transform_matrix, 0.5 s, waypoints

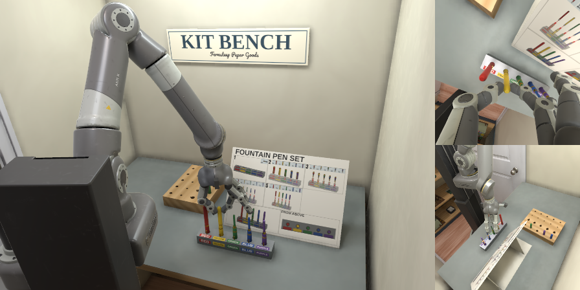R 332 -254 154, 0 -4 -100, 16 -99 4, 9, tips 0 -18 175, 30 95 176, 0 14 178, -30 99 175. Base. Camera -603 -365 875, 89 10 -45, 8 -100 -6
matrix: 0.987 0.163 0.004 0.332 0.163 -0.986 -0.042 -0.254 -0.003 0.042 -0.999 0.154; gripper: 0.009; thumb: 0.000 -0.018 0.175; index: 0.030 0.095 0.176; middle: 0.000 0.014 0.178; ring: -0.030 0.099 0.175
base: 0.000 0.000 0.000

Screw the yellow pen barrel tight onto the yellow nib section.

matrix: 0.608 -0.793 -0.035 0.331 -0.794 -0.607 -0.027 -0.253 0.000 0.044 -0.999 0.153; gripper: 0.000; thumb: 0.000 -0.009 0.172; middle: 0.000 0.000 0.172
